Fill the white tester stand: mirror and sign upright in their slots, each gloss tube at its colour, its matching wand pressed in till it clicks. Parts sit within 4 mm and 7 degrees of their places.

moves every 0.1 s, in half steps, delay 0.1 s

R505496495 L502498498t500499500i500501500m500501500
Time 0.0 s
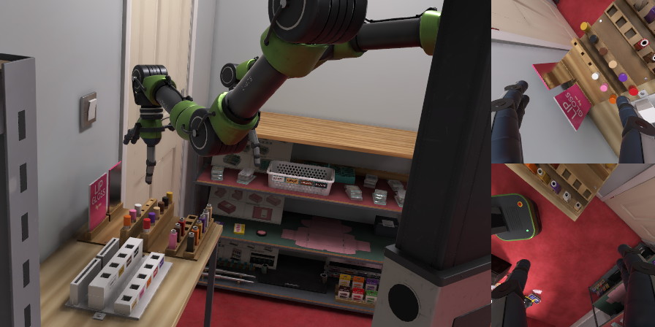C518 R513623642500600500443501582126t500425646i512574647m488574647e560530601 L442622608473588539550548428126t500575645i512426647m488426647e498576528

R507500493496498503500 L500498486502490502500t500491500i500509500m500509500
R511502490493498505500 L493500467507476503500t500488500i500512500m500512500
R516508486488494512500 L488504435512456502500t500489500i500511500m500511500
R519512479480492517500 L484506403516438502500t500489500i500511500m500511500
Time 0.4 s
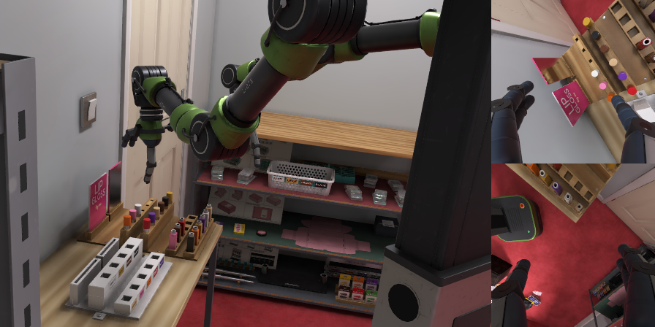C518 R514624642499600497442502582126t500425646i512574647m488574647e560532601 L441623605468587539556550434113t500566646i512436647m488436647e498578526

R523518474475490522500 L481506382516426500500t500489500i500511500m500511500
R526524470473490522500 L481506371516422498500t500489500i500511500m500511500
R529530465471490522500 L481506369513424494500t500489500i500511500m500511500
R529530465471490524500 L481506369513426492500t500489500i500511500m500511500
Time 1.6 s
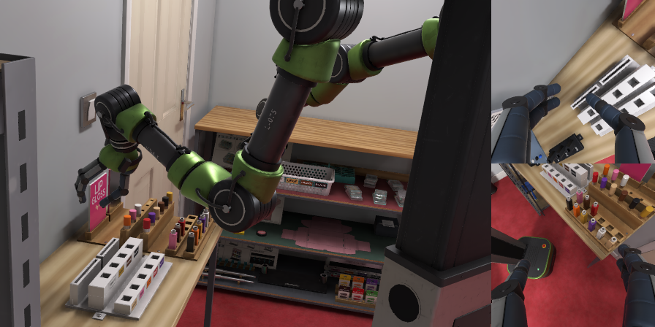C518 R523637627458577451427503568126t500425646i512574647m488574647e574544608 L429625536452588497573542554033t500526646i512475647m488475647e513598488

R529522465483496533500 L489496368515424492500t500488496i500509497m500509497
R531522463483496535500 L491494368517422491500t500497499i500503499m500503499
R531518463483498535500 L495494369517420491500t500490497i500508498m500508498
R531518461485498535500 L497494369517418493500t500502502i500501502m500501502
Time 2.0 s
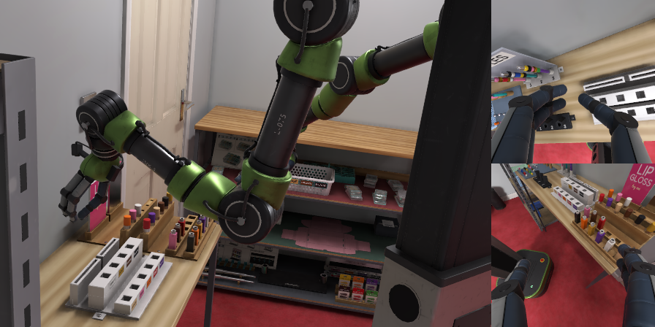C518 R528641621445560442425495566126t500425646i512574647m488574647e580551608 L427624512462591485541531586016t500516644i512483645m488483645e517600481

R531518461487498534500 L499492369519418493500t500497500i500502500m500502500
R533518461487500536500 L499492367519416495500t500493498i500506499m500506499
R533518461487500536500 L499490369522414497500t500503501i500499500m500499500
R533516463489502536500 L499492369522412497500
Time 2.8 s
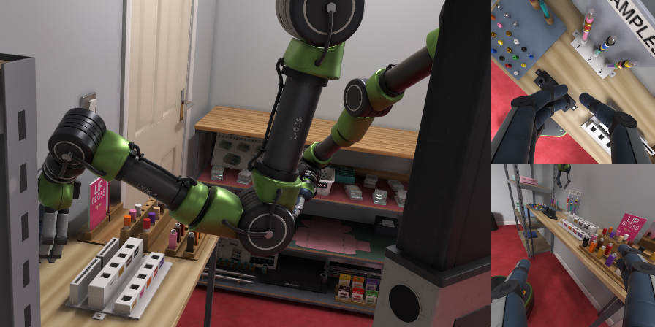C518 R537647607426522436433472568126t500425646i512574647m488574647e591564604 L426622464488598486441504580017t500518645i512484646m488484646e522600473

R529512463495508535500 L476502378524408500500
R525512464496508531500 L468508393524416498500
R520508471500506524500 L464512422518432497500
R513506480501504518500 L467512452512452498500
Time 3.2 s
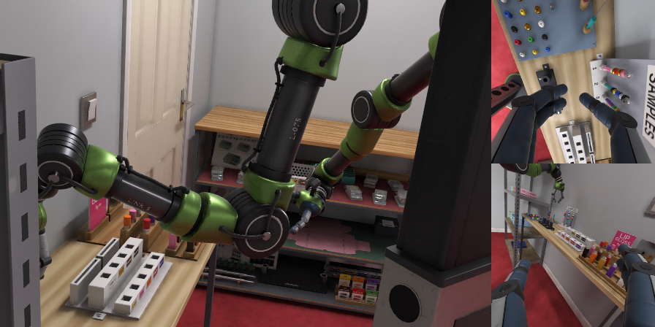C518 R542650601421503439443461572126t500425646i512574647m488574647e597571601 L422623443494600498407495536018t500518646i512483647m488483647e518600468

R508502489 L476508477506474499500
R505500495499502504500
hold
L502498500
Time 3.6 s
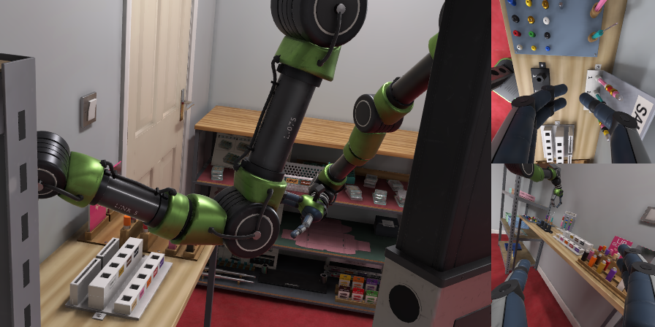C518 R543650599420498440447457573126t500425646i512574647m488574647e598573599 L418625439495600501402495520018t500518646i512483647m488483647e513599466

R504498497
hold
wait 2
L504498499
hold
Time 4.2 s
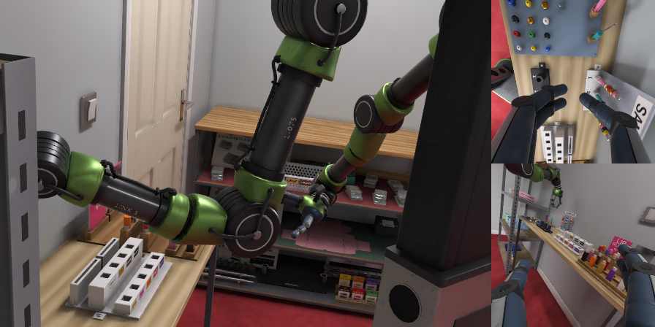C518 R543650599420498441447458573126t500425646i512574647m488574647e599573599 L418625439494600501402494521018t500518646i512483647m488483647e513599466

hold
hold
hold
B503497500
B508493500
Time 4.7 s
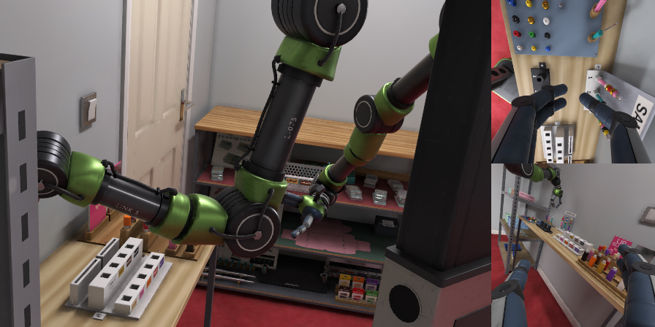C518 R543650599420498440447458573126t500425646i512574647m488574647e599573599 L418625439494600501402494521018t500518646i512483647m488483647e513599466

B513487501
B519482501
B525477501
B529473501
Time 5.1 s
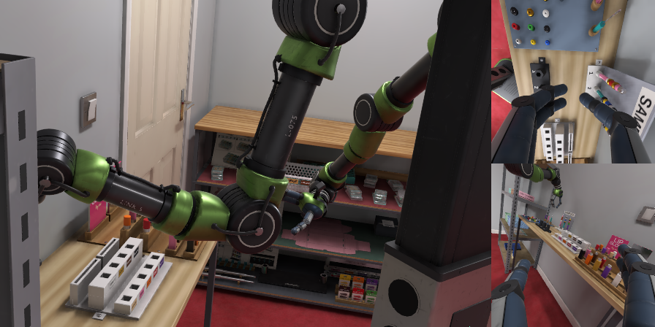C518 R544650605420499440447457573126t500425646i512574647m488574647e600574606 L419625445495600501402494521018t500518646i512483647m488483647e515599473

B533468501
B538464502
B542461502
B544458502
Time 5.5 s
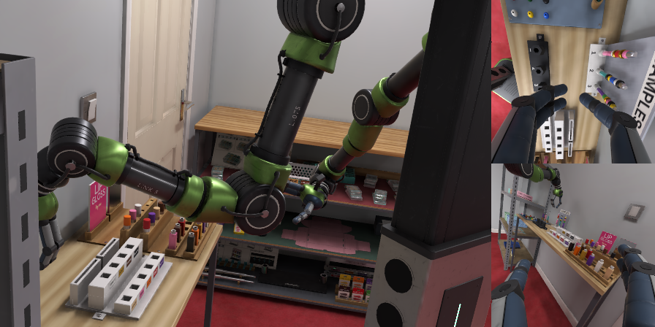C518 R546650625420498440446457573126t500425646i512574647m488574647e602574626 L422625465495600501402494520018t500518646i512483647m488483647e518599493

B547455502
B549453502
B551452502
B552452502
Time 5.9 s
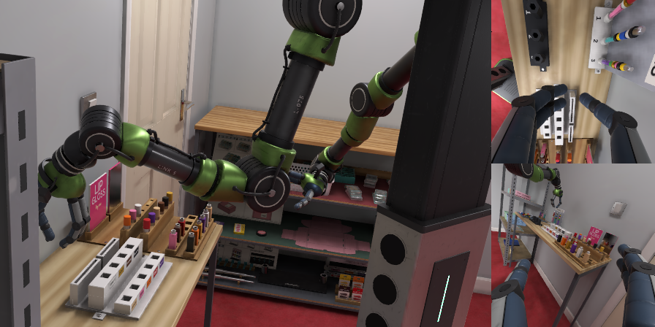C518 R550650653420498440446458573126t500425646i512574647m488574647e606574654 L427625492494600501402494520018t500518646i512483647m488483647e522599520

B552451502
L502498498 B551451502
B550452502
B549454502
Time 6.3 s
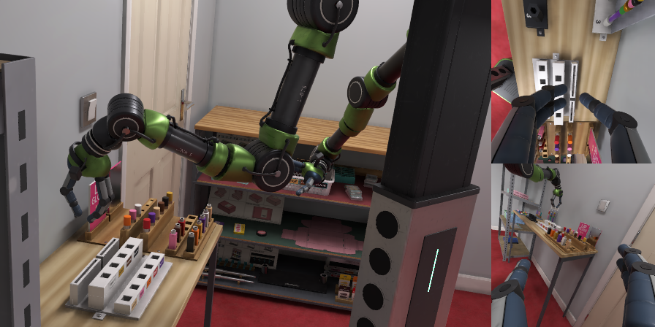C518 R553650684421498439445458572126t500425646i512574647m488574647e609573685 L431625522495600501402494519018t500518646i512483647m488483647e526599550

B547456502
B544458502
B541461501
B537465501
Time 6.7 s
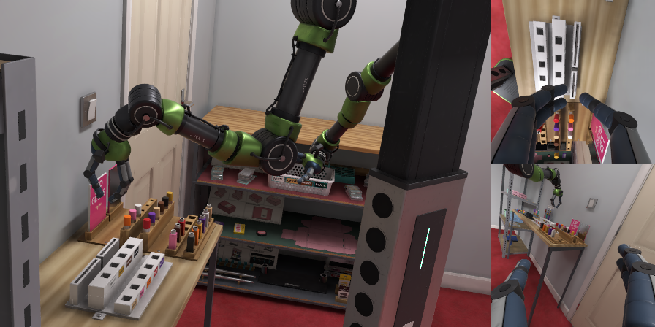C518 R557650712421498439445458572126t500425646i512574647m488574647e612573713 L436625549494600501402494518018t500518646i512483647m488483647e530599578

B533469502
B529473502
B524478501
B518483500
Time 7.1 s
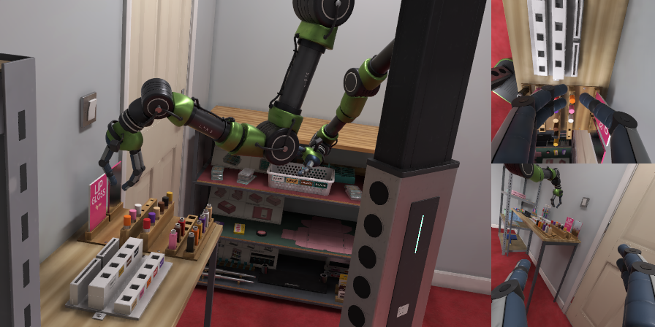C518 R559651732421498438445458572126t500425646i512574647m488574647e614573733 L439624568494600501402494518018t500518646i512483647m488483647e533599598

B513488500
B507493500
B504497501
B510498501
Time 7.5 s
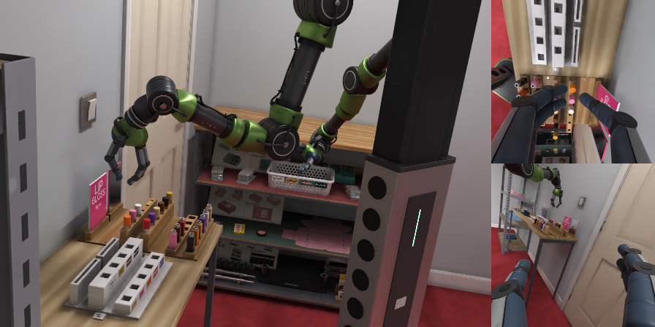C518 R560651740421498438445458572126t500425646i512574647m488574647e615573742 L440624577494600501402494518018t500518646i512483647m488483647e534599606

B522496502
B534494504
B542492505
B545491505
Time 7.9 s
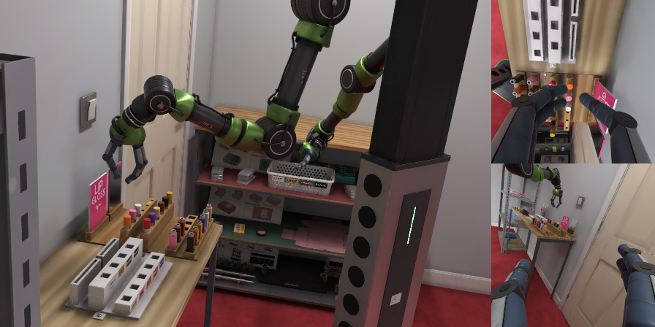C518 R556649745422499438444457571126t500425646i512574647m488574647e611574749 L437625581494600502402494517018t500518646i512483647m488483647e530599613

R499504506500500500500 B543491504
R504498497 B537493504
B526495503
B513497502
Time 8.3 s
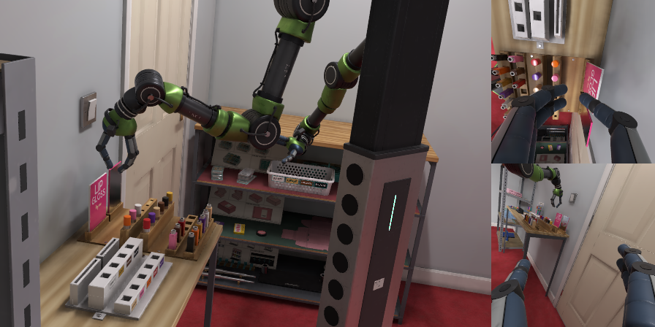C518 R545651765423498437443458571126t500425646i512574647m488574647e601573767 L428625599495600500401495516018t500518646i512483647m488483647e523599629

hold
hold
hold
hold
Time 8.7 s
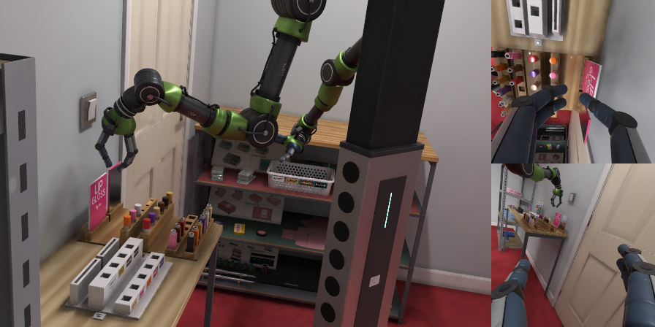C518 R544650766423498436443457570126t500425646i512574647m488574647e599572770 L428625599494600501401494515018t500518646i512483647m488483647e522599632

hold
hold
hold
hold
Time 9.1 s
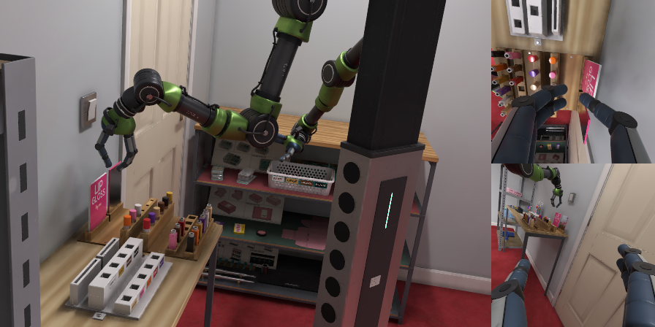C518 R544650767423499436443457570126t500425646i512574647m488574647e599573770 L427625600495600501401495516018t500518646i512483647m488483647e521599632

L502498498
L484502502
L463508509
L443518514
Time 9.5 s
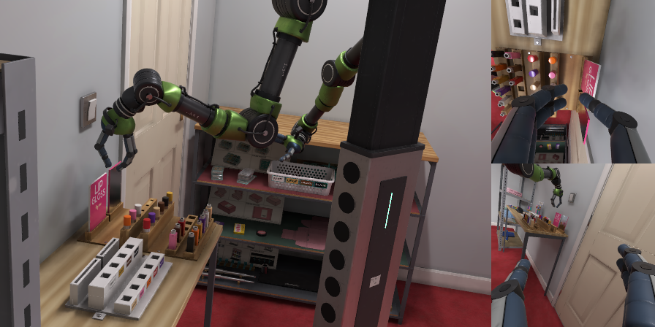C518 R544650766423499436443457570126t500425646i512574647m488574647e599573770 L426625600494600501401494515018t500518646i512483647m488483647e521598632

L438530515
L451536509500500500500
L472542504
L492542501
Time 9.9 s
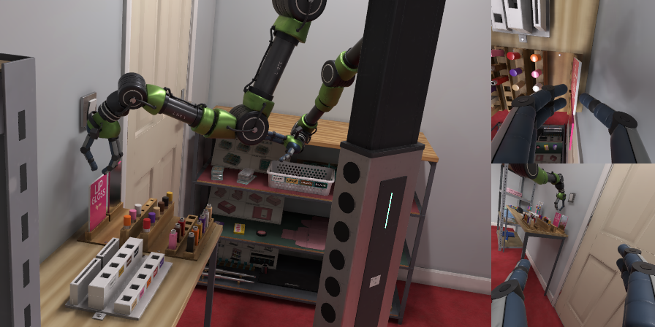C518 R544650766423499436443457570126t500425646i512574647m488574647e599573770 L416630603495600501401495516018t500518646i512483647m488483647e514596630

L500542500t500497500i500503500m500503500
L504538501t500496499i500503499m500503499
L504536499t500497500i500502500m500502500
L504524499t500497499i500503499m500503499
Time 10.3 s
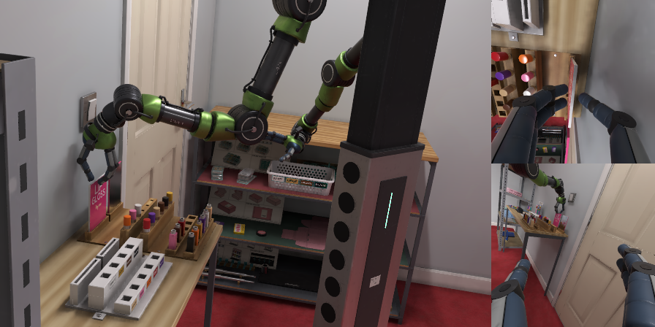C518 R544650766423499436443457570126t500425646i512574647m488574647e599573770 L414638603495600501401495515014t500516645i512485647m488485647e514597631

Lt500500501i500501500m500501500
L502500500t500501500
Lt500497500i500503500m500503500
Lt500495500i500504500m500504500
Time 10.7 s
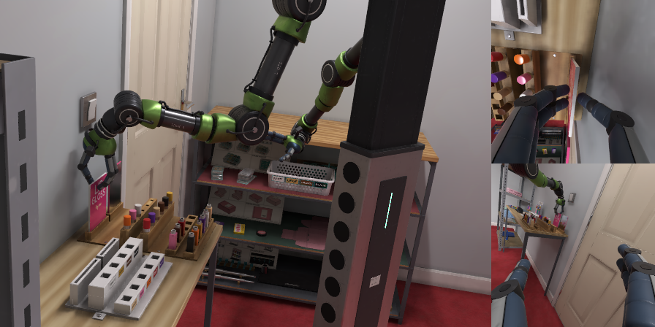C518 R544650766423499436443457570126t500425646i512574647m488574647e599573770 L415641603495600501401495516011t500515645i512487646m488487646e515597631

Li500504500m500504500
Lt500496500i500504500m500504500
Lt500495500i500505500m500505500
Lt500499500i500501500m500501500
Lt500494497i500504498m500504498
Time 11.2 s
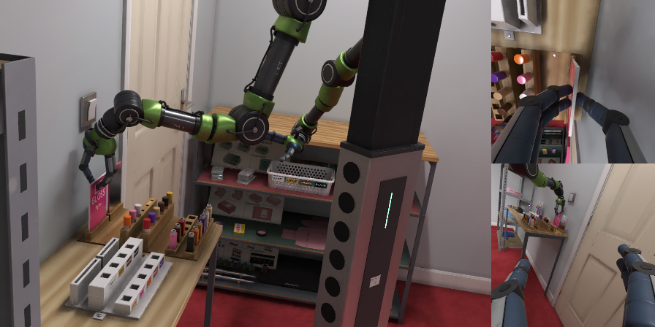C518 R544650766423499436443457570126t500425646i512574647m488574647e599573770 L415641603495600501401495516002t500510646i512491647m488491647e515597631

Lt500488493i500508495m500508495
Lt500484491i500512494m500512494
hold
Lt500486493
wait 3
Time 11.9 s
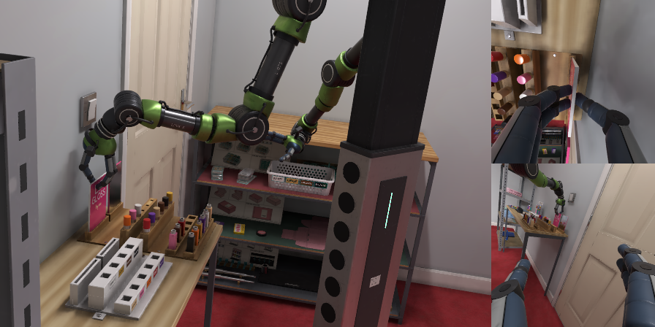C518 R544650766423499436443457570126t500425646i512574647m488574647e599573770 L414641603495600501401495516000t500508644i512491646m488491646e515597631

hold
hold
L502496500
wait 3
L502474500
L503450495
L505434479
L507434454
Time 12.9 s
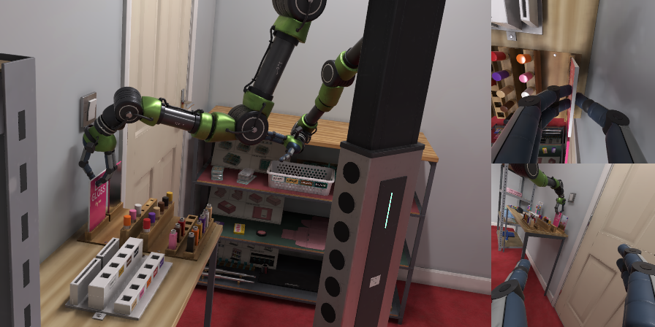C518 R544650766423499436443457570126t500425646i512574647m488574647e599573770 L414637603495600501401495516000t500508644i512491646m488491646e514597631

L509446422500500498500
L510456391499500496500
L512468373499500494500
L511472367499500492500t500487494i500512495m500512495
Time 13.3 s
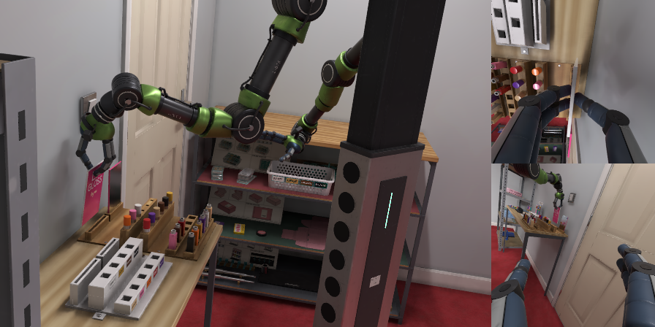C518 R544650766423499436443457570126t500425646i512574647m488574647e599573770 L415627591496600501401496516000t500508644i512491646m488491646e510594625

L511474367499500492500
L511474369499500492500
L513472369499500492500
L513472369499500494500
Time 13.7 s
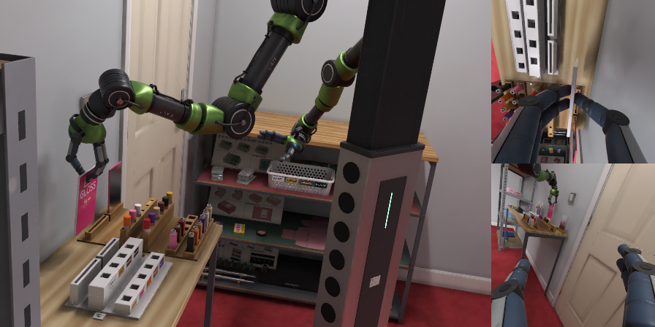C518 R544650766423499436443457570126t500425646i512574647m488574647e599573770 L417623567501600500401500516000t500508644i512491646m488491646e502588613

L513474369497500494500
L513476369497500494500
L512482375
L512492387499500496500
